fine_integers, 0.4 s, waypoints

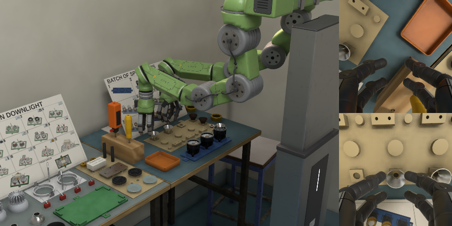R 575 2 75, -1 -1 -100, 0 100 -1, 28, tips 19 -22 147, 18 22 147, -18 22 146, -18 -22 147. L 512 216 114, 0 0 -100, -57 82 0, 27, tips 19 22 147, 18 -22 146, -18 -22 147, -18 21 147. Base. Camera -807 1560 995, 61 -69 -39, -75 -66 0
57504,170,7530,-3,-31296,101,2808,1885,-2202,14691,1842,2206,14667,-1842,2210,14645,-1842,-2225,14655,51173,21638,11381,9361,-29961,-17,2749,1852,2197,14671,1842,-2151,14616,-1842,-2186,14653,-1842,2134,14664,0,0,0

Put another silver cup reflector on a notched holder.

57825,293,7581,-6,-31427,-6,2828,1883,-2191,14658,1842,2181,14666,-1842,2297,14709,-1842,-2191,14652,51065,21604,11455,9362,-29961,-10,2785,1851,2215,14674,1842,-2168,14647,-1842,-2158,14663,-1842,2170,14674,1,1,1
